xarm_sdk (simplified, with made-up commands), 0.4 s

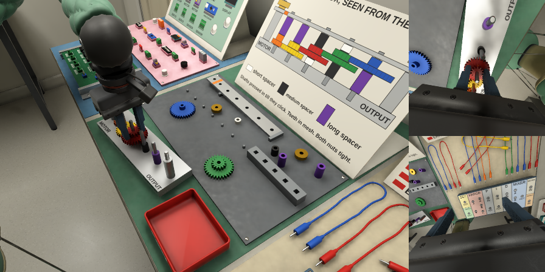R 659 -479 282, 0 0 -100, 0 -100 0, 110. L 508 63 50, 0 0 -100, -99 -14 0, 28. Camera 421 -437 485, 34 63 -70, 86 -51 -4
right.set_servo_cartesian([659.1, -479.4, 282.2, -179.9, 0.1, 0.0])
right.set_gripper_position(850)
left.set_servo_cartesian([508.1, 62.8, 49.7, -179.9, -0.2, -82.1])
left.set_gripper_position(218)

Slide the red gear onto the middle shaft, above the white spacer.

right.set_servo_cartesian([659.1, -479.1, 282.3, -179.9, 0.1, 0.0])
left.set_servo_cartesian([508.2, 63.5, 49.4, -180.1, 0.3, -82.1])
left.set_gripper_position(334)
